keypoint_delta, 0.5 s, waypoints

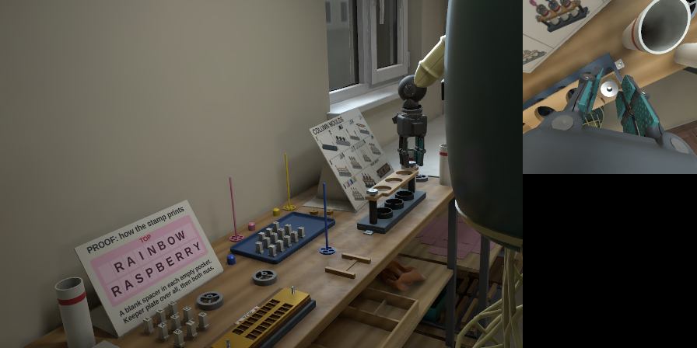R 456 428 1532, -1 100 1, 99 1 13, 34. Camera 558, -2 27 96, 100 8 0

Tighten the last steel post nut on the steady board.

R500500500521499501479499500
